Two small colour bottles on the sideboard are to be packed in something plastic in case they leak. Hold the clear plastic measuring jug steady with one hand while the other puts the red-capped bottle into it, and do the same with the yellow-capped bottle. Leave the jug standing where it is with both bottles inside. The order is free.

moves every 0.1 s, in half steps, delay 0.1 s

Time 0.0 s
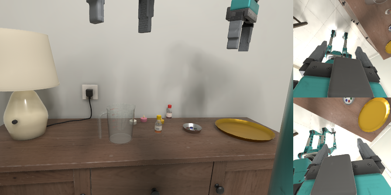C513 R572489382500600500570500571094e635430345 L491486329500600500570500571094e443448276

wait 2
R502504505499502502500
R504508511498504504500e511520510
R506514519499506506500e516536517
R507522526498506508500e520548523
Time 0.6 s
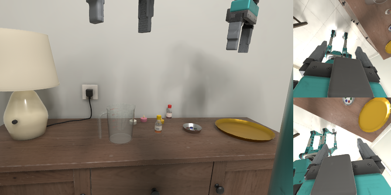C513 R572491384498600499572502570094e636432346 L491486329500600500570500571094e443448276

R504528531496508509500e518558531
R499536533496508509500e514568538
R494546535496508509500e510580543
R487554536495508506500e500584549
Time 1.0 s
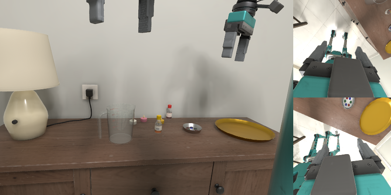C513 R572499391490599496576510565094e641449355 L491486329500600500570500571094e443448276

R476558535494506504500e486582554
R463560533494502504500e473584558
R452562529496500500500e464582558
R443558525499498497500
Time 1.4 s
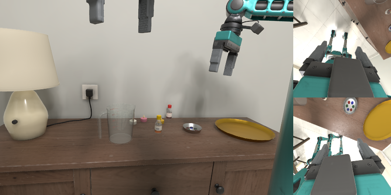C513 R565512399488599492577515562094e635467368 L491486329500600500570500571094e443448276

R436552520500494496500e443566556
R432544515503492495500e436554553
R430536514506492492500e432538546
R432526511507492490500e433528540
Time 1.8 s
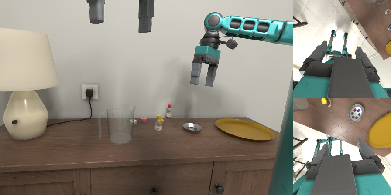C513 R550522403493599493574510566094e621479379 L491486329500600500570500571094e443448276

R439520505506492492500e436518533
R448514505508494493500e445516524
R460508504510496494500e458510517
R470506501506496496500e470502512
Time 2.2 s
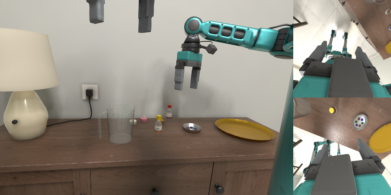C513 R539525404499600497572503570094e611482384 L491486329500600500570500571094e443448276

R483502503504496497500
R493500501
hold
hold
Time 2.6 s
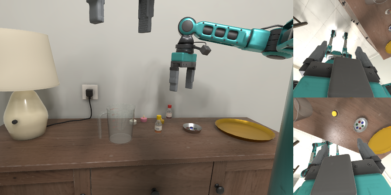C513 R536526404501600500570500571094e606483386 L491486329500600500570500571094e443448276

R496504503499500502460 L495510506504504500460
R490510506499500502460 L487524513511510501460
R483516512500500500460 L478540522516518504460
R477520515500500500460 L471552530522522505460
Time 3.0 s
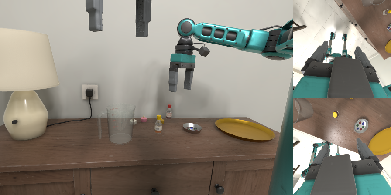C513 R535527405500600500570500571085e605483386 L489490331500600505574497567084e442450275

R470526519500500500461 L468560533525524504461
R465530521 L467560535527526505500
R461532523502502501500 L467560535527526505500
R461534525 L469560536527526505500
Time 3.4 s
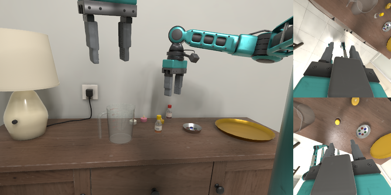C513 R527534410500600500571500571044e596487388 L481505339499596527587487548044e435462269

R461536525 L469560536527526505500
R464538522 L468560533527526505500
R470540519 L468560533525528504500
R477542515 L470558534525528504500
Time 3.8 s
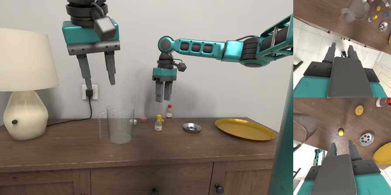C513 R519541414500600500571500571041e589490388 L475516346503590543594483529041e431470263

R487538509 L470558534527526505500
R495532502 L470558532528526503500
R498524499 L470558532528526503500
R500518500 L470558532527526505500
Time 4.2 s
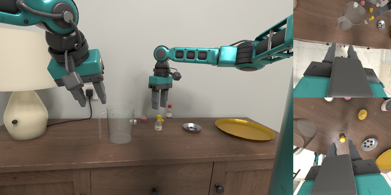C513 R517550416500600500571500571041e585494388 L468531354513579561598482502041e429484255

L470558534527526505500
L473554531525524504500
L480540521519518503500
L489522513513510502500
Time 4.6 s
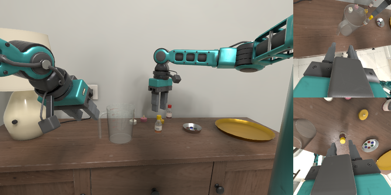C513 R517551416500600500571500571041e585494388 L462542360521568570598486484041e430491252

L505514512509510500500e498482513
L519516512505512498500e495428538
L496512509506506501500e497390550
Re502494501 L475514510507498504500e512388557
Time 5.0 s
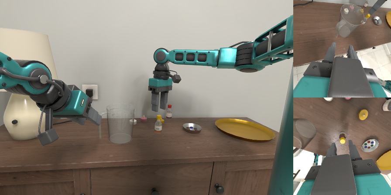C513 R517551416499600500571500571041e585494388 L464545363527564572596487475041e430486256

Re502492501 L477516511509498504500e528402570
L486516506508508502500e541416574
L478532513513518502500e532480556
L478550525519524503500e519548538
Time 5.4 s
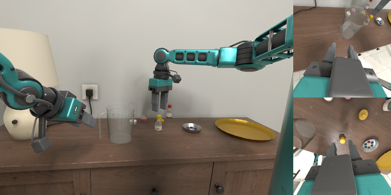C513 R517551416499600500571500571041e585494388 L459548365528559576595492471041e435465270

Re500500500 L489562539521524502500e519588534
L503556551519520503500e527596536
L514540547513512502500e527578527
L516524535508506502500e521550515
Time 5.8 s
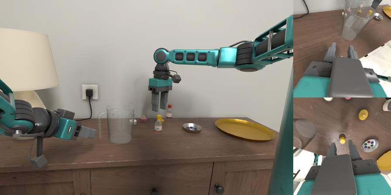C513 R517551416499600500571500571041e585494388 L458561375540549578589499455041e440480279

L509510518
hold
hold
L500502500
hold
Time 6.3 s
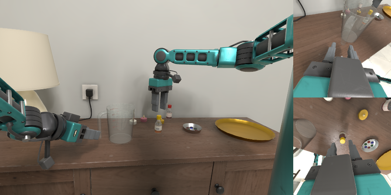C513 R517551416499600500571500571041e585494388 L459562378541547578588500453041e443486282

R500502500 L502500501
R500512500 L506498510
R502522501 L512498521e511510510
R502528501 L516500526e514512512
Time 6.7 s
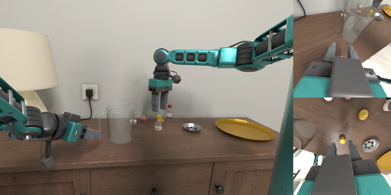C513 R517553416500600500571500571041e585495387 L460562379541547578588500453041e445487283

R502526501500500500490 L514500525e517508515
R500522500 L511500519e515504514
R500520500 L510500516e513506511
R500516500 L506500514
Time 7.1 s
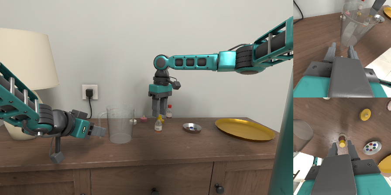C513 R517557416499600500571500571031e585496387 L463562384541547578588500453041e447489285

R500512500 L507500513
R500508500
L501500503
hold
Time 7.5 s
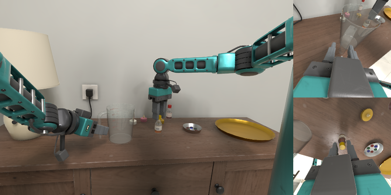C513 R517560416500600500571500571031e585497387 L464562386541547578588500453041e449490287

R500500500500500500484 L500500500500500500474
hold
hold
hold
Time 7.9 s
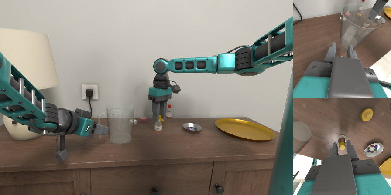C513 R517560416500600500571500571024e585497387 L464562386541547578589500453029e449490287

hold
hold
R500500500500500500495
L500500500500500500495
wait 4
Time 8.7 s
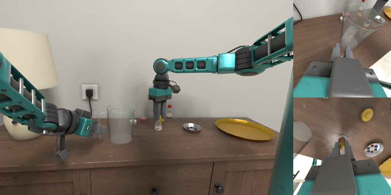C513 R517560416500600500571500571019e585497387 L464562386541547578589500454018e449490287

hold
R500482500
R500460500
R500432500
R500412500
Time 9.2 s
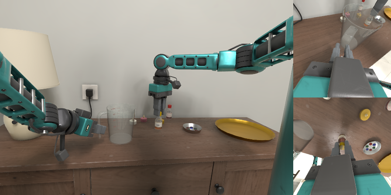C513 R517552416499600500571500571019e585494388 L464562386541547578589500453018e449490287

R502402501
R500398500e500460509
R500396500e498458508
R499400497e492460507
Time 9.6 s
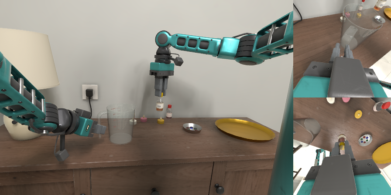C513 R517533416499600500571500571019e586488389 L464562386541547578589500453018e449490287

R481414488498504499500
R457434474496508498500
R435472461497512496500e436476502
R420506453497516496500e430488496
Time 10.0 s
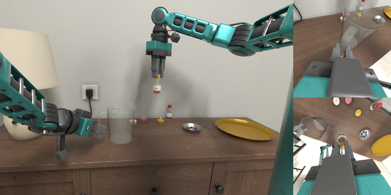C513 R511516412500600499574501568019e580481390 L464562386541547578589500454018e449490287

R413522450495518497500e424498491
R412524447495518497500
R416522449496518498500
R424522455496516498500
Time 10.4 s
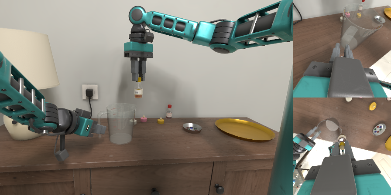C513 R492520401503600495582500557019e563480388 L464562386541547578589500453018e449489287

R443516467496512498500
R462510477498508499500
R483504489
hold
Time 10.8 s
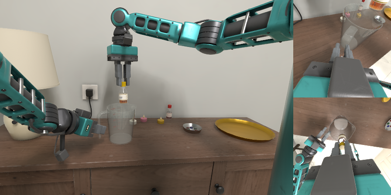C513 R481523394504600493587500550019e551481384 L464562386541547578589500453018e449490287

R500500500
hold
R500502500
R503516499
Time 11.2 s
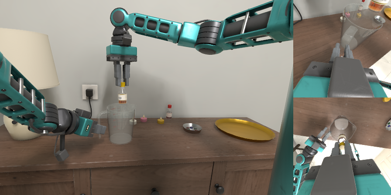C513 R481523394504600493587501550019e550481384 L464562386541547578589500453018e449490287

R503534499
R504556497
R504570497
R502578496
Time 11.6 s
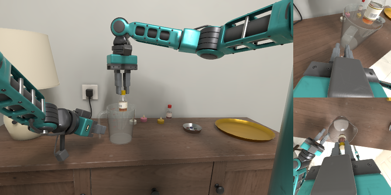C513 R482533394504600493586500550019e551485384 L464562386541547578589500453018e449490287

R501580498
R500578500e499528493
R500572500
R498554499
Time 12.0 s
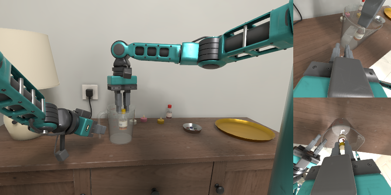C513 R482550394504600493586500550019e552493382 L464562386541547578589500453018e449490287

R500538500
R499524502
R500518500
R500510500
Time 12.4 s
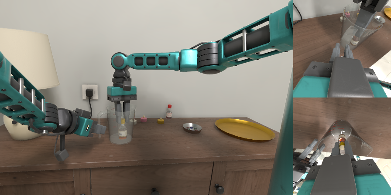C513 R482558393504600493586501550019e551497381 L464562386541547578589500453018e449490287

R500504500500500500510
R500502500500500500508
hold
hold
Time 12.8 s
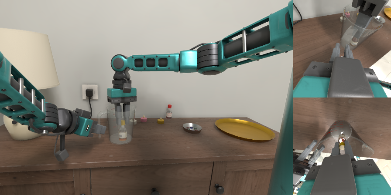C513 R482559393504600493586500550019e551497380 L464562386541547578589500453018e449490287

hold
hold
hold
hold
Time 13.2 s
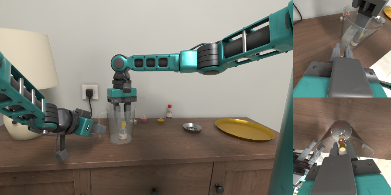C513 R482559393504600493586500550027e551497380 L464562386541547578589500453018e449490287

R500480500
R500458500
R500430500
R504414502
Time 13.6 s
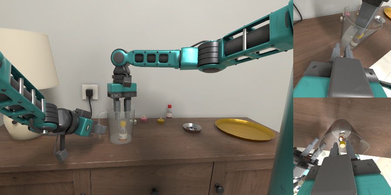C513 R482553393503600493586501550027e552496381 L464562386541547578589500453018e449490287

R512408513502502501500
R524420528504504502514e523456521
R542458555508506502500e541472521
R559496574512508504500e560496519
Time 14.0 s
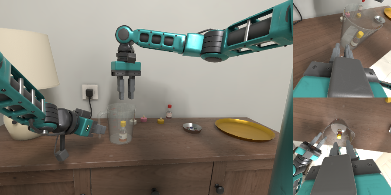C513 R486534398502600495587500549031e555487385 L464562386541547578589500454018e449490287

R568514583513510506500e569500519
R569512586513510506500e567502514
R567510585513510504500e558502509
R567512585513510504500e557498506
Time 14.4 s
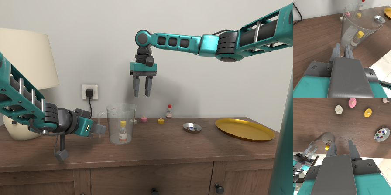C513 R502537419498600506591500541041e572487389 L464562386541547578589500453018e449490287

R569512586515508505500
R569512586515508505500
R568512583513510506500
R568510583513510506500
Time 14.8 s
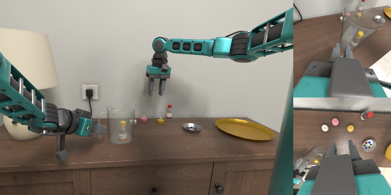C513 R517539437494598517594500535041e583487389 L464562386541547578589500453018e449490287

R567510585515510505500
R566514582515510505500
R559526574513508504500
R548538560511506505500
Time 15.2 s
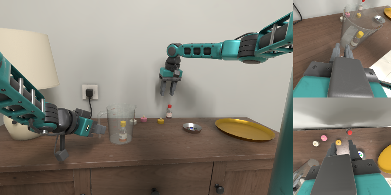C513 R531543455492596527596500528041e589488389 L464562386541547578589500453018e449490287

R528542534505504503500
R508538511e494506499
R497522501
R500508500
